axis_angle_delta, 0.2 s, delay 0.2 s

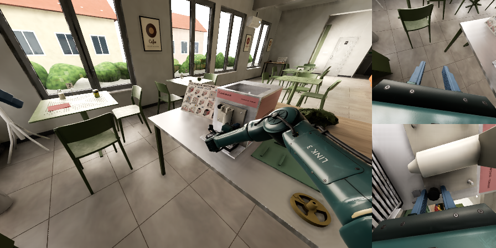R 641 -419 156, 48 -88 1, -2 0 100, 34. L 511 380 412, 64 0 -77, 0 -100 0, 43. Base. Camera 118 -19 527, 85 -18 -50, -20 -98 0

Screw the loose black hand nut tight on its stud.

right position: 0.0 0.0 -0.1; rotation: -0.49 0.87 0.00 54.8
left position: 0.0 0.0 0.0
base: 0.0 0.0 0.0
